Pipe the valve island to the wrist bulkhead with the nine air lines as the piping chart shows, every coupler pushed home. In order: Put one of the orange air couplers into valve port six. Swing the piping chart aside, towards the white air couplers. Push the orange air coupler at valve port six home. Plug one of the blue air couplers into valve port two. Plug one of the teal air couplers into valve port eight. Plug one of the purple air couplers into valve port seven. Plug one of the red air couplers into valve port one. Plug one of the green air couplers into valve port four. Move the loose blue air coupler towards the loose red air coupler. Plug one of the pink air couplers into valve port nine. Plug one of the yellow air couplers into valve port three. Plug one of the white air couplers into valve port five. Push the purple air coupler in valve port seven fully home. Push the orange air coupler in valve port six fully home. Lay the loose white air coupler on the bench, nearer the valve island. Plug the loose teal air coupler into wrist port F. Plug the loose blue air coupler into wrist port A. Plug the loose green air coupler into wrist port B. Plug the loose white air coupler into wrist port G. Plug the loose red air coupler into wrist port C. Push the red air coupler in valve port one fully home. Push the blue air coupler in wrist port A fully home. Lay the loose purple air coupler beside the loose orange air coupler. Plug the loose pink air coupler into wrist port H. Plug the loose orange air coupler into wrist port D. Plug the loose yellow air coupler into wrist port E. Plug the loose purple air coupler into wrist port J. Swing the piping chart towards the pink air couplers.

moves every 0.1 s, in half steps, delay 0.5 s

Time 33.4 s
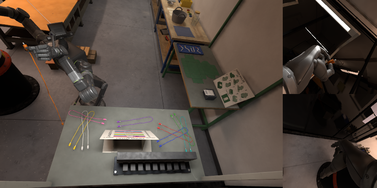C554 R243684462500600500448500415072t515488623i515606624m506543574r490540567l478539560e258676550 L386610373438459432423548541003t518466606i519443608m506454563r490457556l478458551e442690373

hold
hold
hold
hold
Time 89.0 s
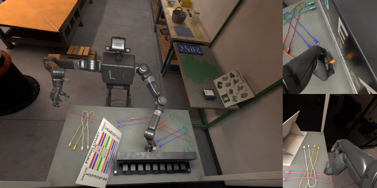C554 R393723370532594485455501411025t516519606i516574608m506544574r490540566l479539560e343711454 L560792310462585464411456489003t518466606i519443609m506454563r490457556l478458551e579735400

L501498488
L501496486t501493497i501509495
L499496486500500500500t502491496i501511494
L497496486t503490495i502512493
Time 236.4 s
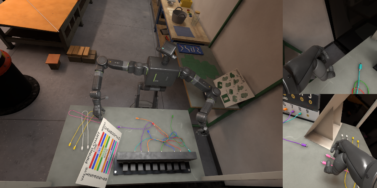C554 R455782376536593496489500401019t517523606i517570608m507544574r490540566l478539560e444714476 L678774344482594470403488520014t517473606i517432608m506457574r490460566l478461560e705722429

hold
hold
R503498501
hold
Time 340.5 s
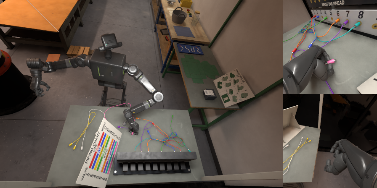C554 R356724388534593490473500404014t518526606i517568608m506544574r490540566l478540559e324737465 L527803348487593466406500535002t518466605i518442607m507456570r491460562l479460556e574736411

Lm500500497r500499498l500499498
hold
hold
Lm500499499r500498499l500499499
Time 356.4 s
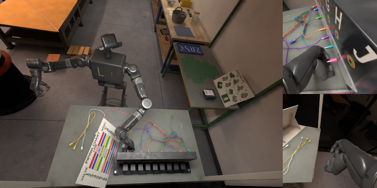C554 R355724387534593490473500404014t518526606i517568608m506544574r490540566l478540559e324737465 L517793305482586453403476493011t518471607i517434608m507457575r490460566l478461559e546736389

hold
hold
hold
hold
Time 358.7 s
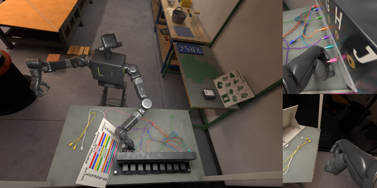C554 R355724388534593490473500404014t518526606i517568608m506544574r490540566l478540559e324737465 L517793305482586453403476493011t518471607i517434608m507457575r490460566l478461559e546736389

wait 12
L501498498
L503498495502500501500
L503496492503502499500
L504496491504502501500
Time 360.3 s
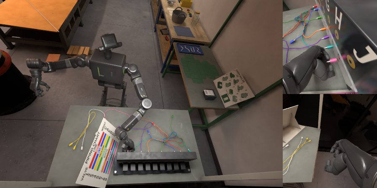C554 R355724388534593490473500404014t518526606i517568608m506544574r490540566l478540559e324737465 L517793305482586453403476493011t518471607i517434608m507457575r490460566l478461559e546736389

L501496491
L502498494
hold
hold
hold
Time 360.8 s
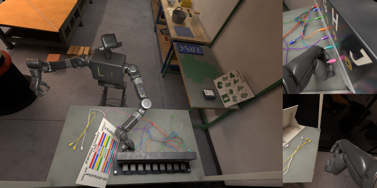C554 R355724388534593490473500404014t518526606i517568608m506544574r490540566l478540559e324737465 L517792304482587454403476493011t518471607i517434608m507457575r490460566l478461559e545735389

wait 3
L503500502
Lm499499500
hold
hold
Lt500495500i500505500
hold
Li501505500
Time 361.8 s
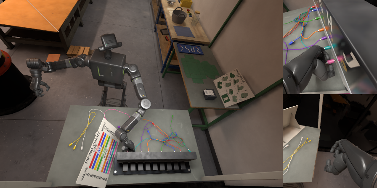C554 R355724388534593490473500404014t518526606i517568608m506544574r490540566l478540559e324737465 L517792303481588455403476493011t518471607i517434608m506457574r490460566l478461559e544735388

Li501505500
Lt500503500i501505500
Lt500503499i500501499m501500500
Lt501495497i501505497m501501499r500500499l500500499
Lt501488494i502510493m500500497r500500497l501500497
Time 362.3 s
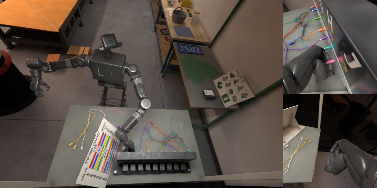C554 R355724388534593490473500404014t518526606i517568608m506544574r490540566l478540559e324737465 L518793303481588455403476493006t518468607i518438608m506456574r490460566l478461559e544735388

Lt502484492i503514491m500500497
Lt501487493i502513492m500500497r500500497l501499497
Lt502486493i503514492m500500497r500500497
Lm500500497l500500498
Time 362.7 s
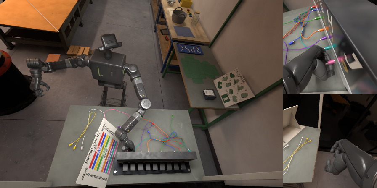C554 R355724387534593490473500404014t518526606i517568608m506544574r490540566l478540559e324737465 L518793303481588455403476493006t518469606i519441608m506456574r490460566l478461559e544735388

Lm500500497r500500497l500500498
Lt501486493i503514492m500500497l500500498
hold
Lm500500497r500499498l500499498
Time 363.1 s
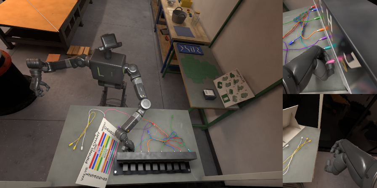C554 R355724387534593490473500404014t518526606i517568608m506544574r490540566l478540559e324737465 L517793303481588455403476493001t518466605i519443606m506456570r490460562l479460556e544735388

L503498499502500501500
L502496497503500499500
L502496497503500499500m500499498r500499499l500499499
L502496494
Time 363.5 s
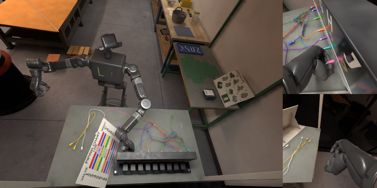C554 R355724387534593490473500404014t518526606i517568608m506544574r490540566l478540559e324737465 L517793303481587455403476493001t518465605i519443607m506456566r490460559l479460553e544735388

L503496492502502501500
L501494491502502501500t503486493r499499499
hold
L500496493
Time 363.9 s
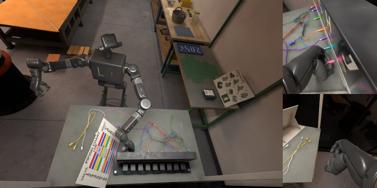C554 R355724388534593490473500404014t518526606i517568608m506544574r490540566l478540559e324737465 L518792303481588457403476493001t517465605i519443607m506456564r490459557l478459552e543735388

hold
hold
hold
hold
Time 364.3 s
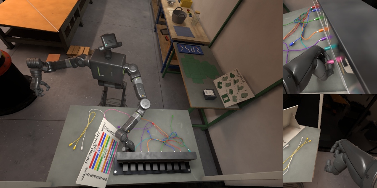C554 R355724388534593490473500404014t518526606i517568608m506544574r490540566l478540559e324737465 L518792303481589458403476493001t516465605i519443607m506455562r490458556l478458551e543734388

hold
hold
L497498493
L495498492
hold
L495496492
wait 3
Lt505486493r500499500
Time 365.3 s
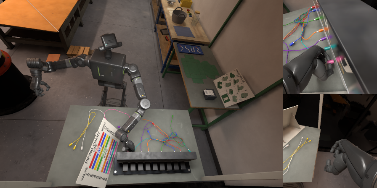C554 R355724388534593490473500404014t518526606i517568608m506544574r490540566l478540559e324737465 L518792303481589458403476493001t516465605i519443607m506455562r489458556l478458551e542734387

hold
hold
hold
L497496493500494500500
L497496493502486501500
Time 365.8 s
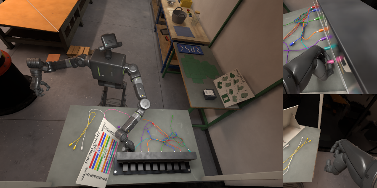C554 R355724388534593490473500404014t518526606i517568608m506544574r490540566l478540559e324737465 L518792303481589458403476493001t516465605i519443607m506455562r489458556l478458551e542734387

L495496492502482501500
L498496492502482501500
L500496493502488501500
L503496492500494500500
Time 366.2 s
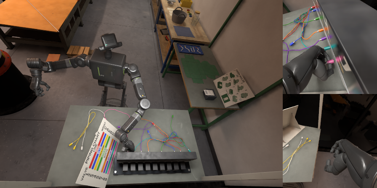C554 R355724388534593490473500404014t518526606i517568608m506544574r490540566l478540559e324737465 L518792303481589458403476493001t517465605i519443607m506455562r490457556l478458551e542734387

L503498492
hold
hold
hold
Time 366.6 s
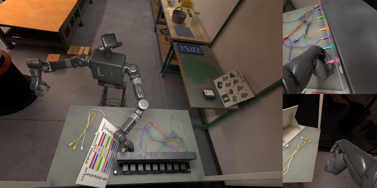C554 R355724388534593490473500404014t518526606i517568608m506544574r490540566l478540559e324737465 L517792302485589457405476482001t517465605i519443607m506455562r490457556l478458551e538735386

hold
hold
L502498489500498500500
hold
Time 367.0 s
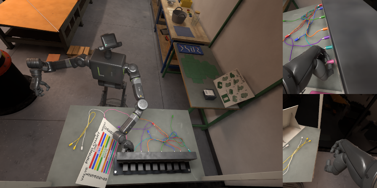C554 R355724388534593490473500404014t518526606i517568608m506544574r490540566l478540559e324737465 L517792302486589457405476480002t516465605i519443607m506455562r490457556l478458551e537735385

L503496488500496500500
hold
L503498488
L503498488
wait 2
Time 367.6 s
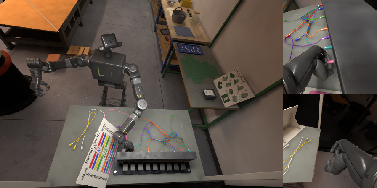C554 R355724388534593490473500404014t518526606i517568608m506544574r490540566l478540559e324737465 L517792302487590457405476479001t516465605i519443607m506455562r490457556l478458551e536735385

hold
hold
hold
hold
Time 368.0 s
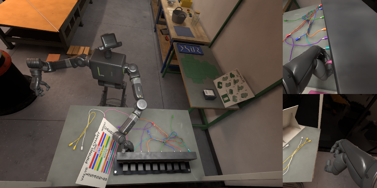C554 R355724388534593490473500404014t518526606i517568608m506544574r490540566l478540559e324737465 L517792302488590457405476477001t516465605i519443607m506455562r490457556l478458551e535734385

L503498492
L502498489502500501500
hold
L502498489502500501500
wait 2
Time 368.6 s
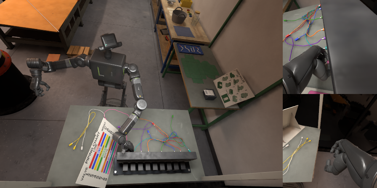C554 R355724388534593490473500404014t518526606i517568608m506544574r490540566l478540559e324737465 L517792301488590457405476477001t516465606i519443607m506455562r490457556l478458551e535734385

Lt506486492i503514492
hold
hold
L503498495500506500500
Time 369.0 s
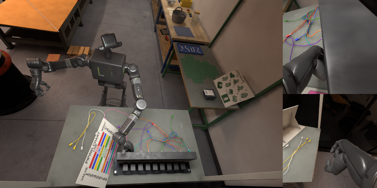C554 R355724388534593490473500404014t518526606i517568608m506544574r490540566l478540559e324737465 L517792301487590458406476477001t516465605i519443607m506455562r490457556l478458551e534734384

L504498498502512501500e517492504
L504500501502516501500
L504500505499518502500
L504500505499516502500
L504500505500512500500
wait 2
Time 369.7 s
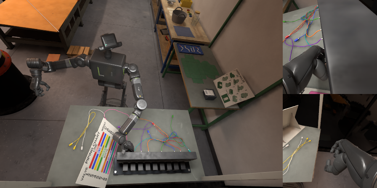C554 R355724388534593490473500404014t518526606i517568608m506544574r490540566l478540559e324737465 L517792301486590459405476481001t517465605i519443607m506455562r490457556l478458551e536734385

hold
L502498504
hold
hold
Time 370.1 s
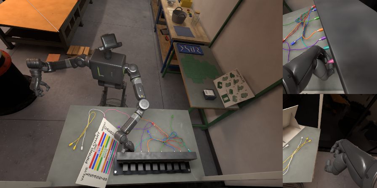C554 R355724387534593490473500404014t518526606i517568608m506544574r490540566l478540559e324737465 L517792302481590461403476490002t519466606i519443607m506455562r490457556l478458551e540734386

hold
L503498502t501492497i501507497
Lt499500500i500501500
L503500499t500501500i500499500
L503500499t501502500i500499499
Lt501502499i500499499
L502496501t501503500i500498500
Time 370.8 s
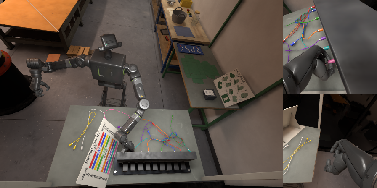C554 R355724387534593490473500404014t518526606i517568608m506544574r490540566l478540559e324737465 L517792302481590461403476491002t520466606i519443607m506455562r490457556l478458551e541734386

L503490502t499507501i499491500m500501504r500502503l501502502
L505482508t498507501m500501506r500501503l500501503
L508470517500502500500t498503500i499495500m500500507r500502506l501502506
L508460529501506498500t499499500m500500506r500500504l500501504
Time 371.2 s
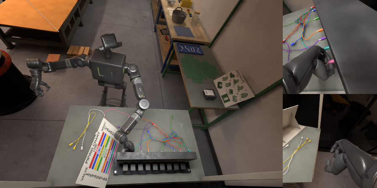C554 R355724388535593490473500404014t518526606i517568608m506544574r490540566l478540559e324737465 L517792302481590461403476491004t519468606i518441607m506455562r490457556l478458551e540734386

L506452547501514496500i500500501m500500505r500500502l500500502
L500450562501524491500r500500502l500500502
L496450572499530487500m500500502e566476531
L494454572499532487500r500500502e560474529
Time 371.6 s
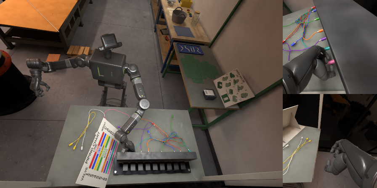C554 R355724387534593490473500404014t518526606i517568608m506544574r490540566l478540559e324737465 L518791302481590461403476491015t519474607i518434607m506456566r490458558l478459553e541733387

L495462563499528490500r500500502l501500501
L496474547500522493500
L498484525501512496500r500501501l501500501
Lr500501501
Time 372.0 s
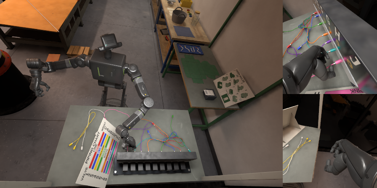C554 R355724387534593490473500404014t518526606i517568608m506544574r490540566l478540559e324737465 L518783310481591463402479500014t518474607i517433608m506456573r490459563l478460557e551731390

hold
L500498500
hold
L501480503
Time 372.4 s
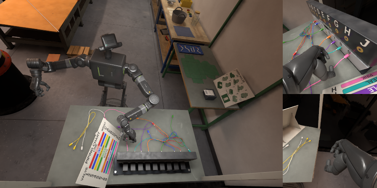C554 R355724388534593490473500404014t518526606i517568608m506544574r490540566l478540559e324737465 L517775323481592465403487518014t518473607i517433608m506456574r490459565l479460559e561727395

L502452504
L503420507
L502396508e505456496
L501380510e502446494
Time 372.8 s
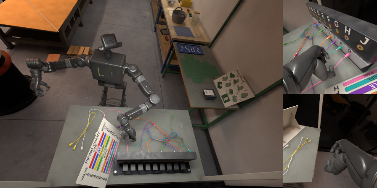C554 R355724388534593490473500404014t518526606i517568608m506544574r490540566l478540559e324737465 L517775324481592466403488520014t518473607i517433608m506456574r490460566l479461559e561726396

L501376510e501444496
L501376510e499428497
Re500500500 L501376510e498408499
Re497500501 L501388510e498406503
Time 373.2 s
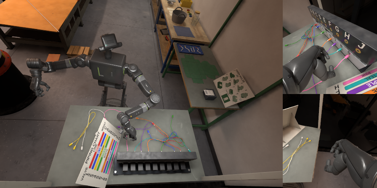C554 R355724388534593490473500404014t518526606i517568608m506544574r490540566l478540559e324737465 L517767324481592466403487520014t518473607i517433608m506456574r490460566l479461559e562724396

L502412508e496424507
L501440506e497448508
hold
L502492501
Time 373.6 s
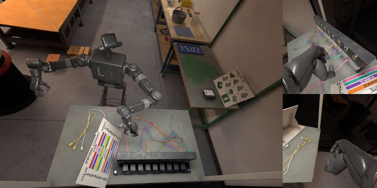C554 R355724388534593490473500404014t518526606i517568608m506544574r490540566l478540559e325737465 L517743326481592466403487520014t518473607i517433608m506456574r490460566l479461559e562712395

hold
hold
hold
B498493495
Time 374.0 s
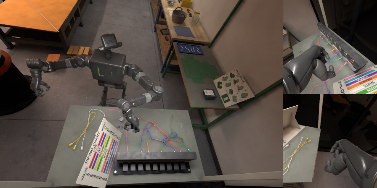C554 R355724388534593490473500404014t518526606i517568608m506544574r490540566l478540559e324737465 L517725327481592466403487520014t518473607i517433608m506456574r490460566l479461559e561697396

B496481488
B493467479
B490457472
B487448467
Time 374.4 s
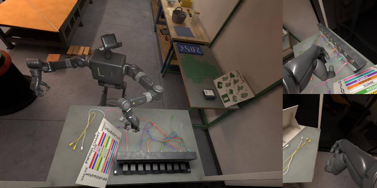C554 R355724388534593490473500404014t518526606i517568608m506544574r490540566l478540559e324737465 L517725327481592466403487520014t518473607i517433608m506456574r490460566l479461559e561696396

B487445465
B487446465
B488450467
B490458473
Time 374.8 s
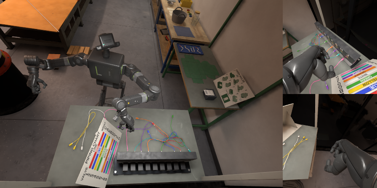C554 R345724395533594489469500405014t518526606i517568608m506544574r490540566l478540559e317737471 L503725327479592467404487524014t518473607i517433608m506456574r490460566l479461559e552696395

B492469480
B496483489
hold
hold
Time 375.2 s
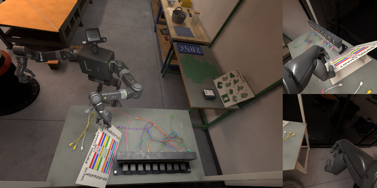C554 R313725416533593485459500409014t518526606i517568608m506544574r490540566l478540559e297737494 L464724333477592469407488534014t518473607i517433608m506456574r490460566l479461559e522696394

hold
hold
hold
hold
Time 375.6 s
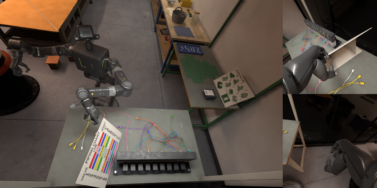C554 R300725428532593483454500411014t518526606i517568608m506544574r490540566l478540559e285737508 L447724337475592470408488538014t518473607i517433608m506456574r490460566l479461559e505696395

hold
hold
hold
L487522495500504500500e491496496
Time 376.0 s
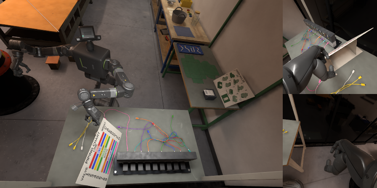C554 R302724426532593484455500411014t518526606i517568608m506544574r490540566l478540559e285737508 L448725336475592470409487538014t518473607i517433608m506456574r490460566l479461559e505696395

L466546488499508497500e480496492
L447570483498512495500
L438582477498516495500
L432590475498516495500
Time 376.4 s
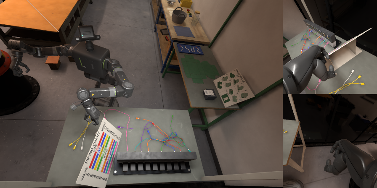C554 R301724427532593484455500411014t518526606i517568608m506544574r490540566l478540559e285737508 L448724336475592470408488538014t518473607i517433608m506456574r490460566l479461559e504696395

L432594475497516497500
L434592478497516497500e444534479
L435590478497516497500e445540482
L434590478497518497500e438546483
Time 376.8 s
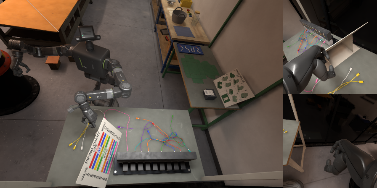C554 R301724427532593484455500411014t518526606i517568608m506544574r490540566l478540559e285737508 L440734334475592471411490544014t518473607i517433608m506456574r490460566l479461559e501696393

L435594478498516495500e436556487
L434590476497516497500e437550492
L440596478497516497500e438552494
L449598482495516496500e444554499
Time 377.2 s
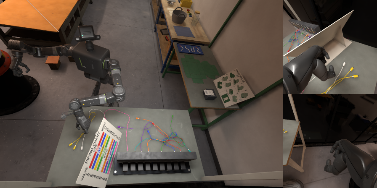C554 R301724426532593484455500411014t518526606i517568608m506544574r490540566l478540559e285737508 L427753329475593473416493553014t518473607i517433608m506456574r490460566l479461559e491704388

L462596487494514498500e454552503
L480586492496512499500e470546505
L494566498498508499500e485534505
L502536501498504499500
